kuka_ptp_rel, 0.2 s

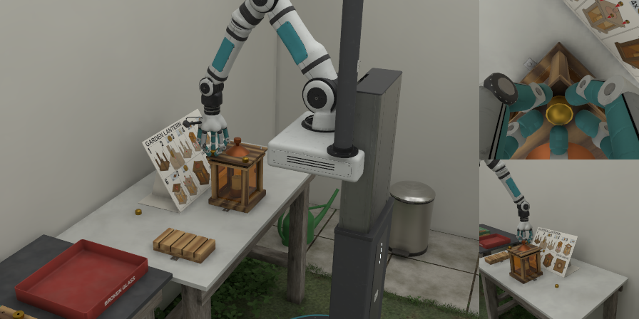R joints 8 31 119 0 30 91, 506 -59 224, 0 0 -100, -16 -99 0, 31, tips 0 -24 146, 22 -7 145, 14 19 146, -14 19 145, -22 -8 146. Torso joints 839. Base. Camera -486 1676 1073, 41 -81 -41, -89 -45 -1

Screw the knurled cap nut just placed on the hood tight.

PTP_REL {A1 -0.03, A2 0.10, A3 0.00, A4 -0.09, A5 -0.12, A6 -22.85}
GRIP(33.3)
SET_thumb({thumb_x 0.0, thumb_y -0.7, thumb_z 1.1})
SET_index({index_x 1.0, index_y -0.8, index_z 0.6})
SET_little({little_x -1.3, little_y 0.0, little_z 0.8})
